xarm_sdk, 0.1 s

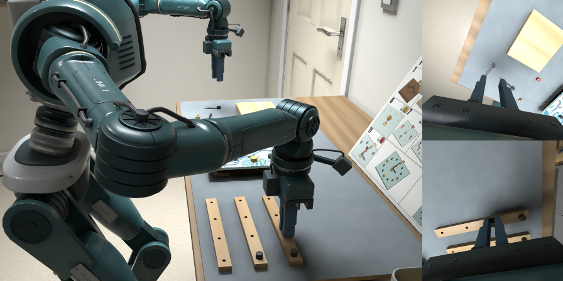R 420 -333 35, 1 0 -100, 1 -100 0, 10. L 374 371 121, 0 0 -100, 27 -96 0, 28. Base. Camera 218 -958 498, 9 91 -41, 99 -10 0
right.set_servo_cartesian([419.5, -333.0, 35.1, -179.8, -0.6, 0.6])
right.set_gripper_position(80)
left.set_servo_cartesian([373.8, 371.2, 121.1, -179.9, 0.0, 15.8])
left.set_gripper_position(214)
base.move(0.0, 0.0, 0.0)

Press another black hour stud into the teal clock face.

right.set_servo_cartesian([419.5, -333.0, 42.1, -179.8, -0.6, 0.5])
right.set_gripper_position(53)
base.move(0.1, -0.1, 0.0)
